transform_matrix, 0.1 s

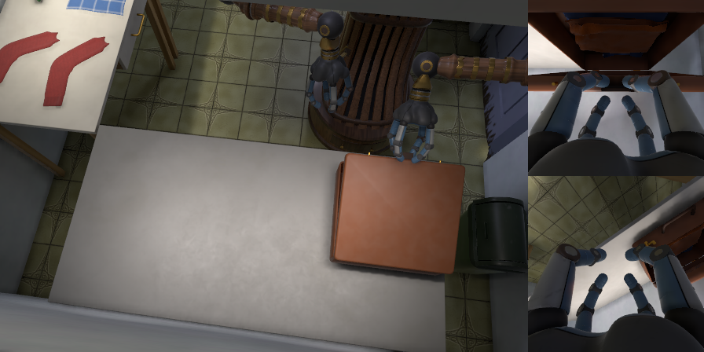R 520 -249 199, 42 14 -90, 87 22 44, 55, tips 0 -37 179, 37 0 179, 0 37 179, -38 0 179. L 714 12 252, 78 0 -63, -45 70 -55, 41, tips 0 30 178, 30 0 179, 0 -30 179, -30 0 179. Base. Camera 1275 -350 1477, -33 -7 -94, -14 99 -2
right matrix: -0.256 0.869 0.424 0.520 0.966 0.219 0.136 -0.249 0.025 0.444 -0.895 0.199; gripper: 0.055; thumb: 0.000 -0.037 0.179; index: 0.037 0.000 0.179; middle: 0.000 0.037 0.179; ring: -0.038 0.000 0.179
left matrix: -0.441 -0.448 0.778 0.714 -0.712 0.702 0.001 0.012 -0.547 -0.553 -0.629 0.252; gripper: 0.041; thumb: 0.000 0.030 0.178; index: 0.030 0.000 0.179; middle: 0.000 -0.030 0.179; ring: -0.030 0.000 0.179
base: 0.000 0.000 0.000

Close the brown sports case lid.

right matrix: -0.256 0.869 0.424 0.520 0.966 0.219 0.136 -0.250 0.025 0.445 -0.895 0.198; gripper: 0.056; thumb: 0.000 -0.038 0.179; middle: 0.000 0.038 0.179
left matrix: -0.425 -0.432 0.795 0.706 -0.711 0.703 0.003 0.011 -0.561 -0.564 -0.606 0.232; gripper: 0.040; thumb: 0.000 0.029 0.179; index: 0.029 0.000 0.179
